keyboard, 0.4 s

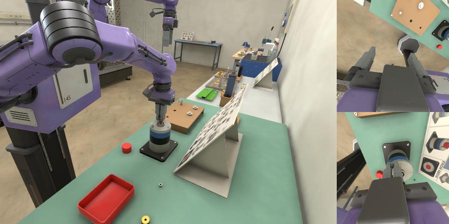R -8 354 631, 0 100 0, 92 -1 -39, 9. L 4 104 1008, 0 100 0, -17 0 -99, 94. Base. Camera 488, 3 46 89, 100 -7 0

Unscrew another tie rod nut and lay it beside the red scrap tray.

R> q37 x9
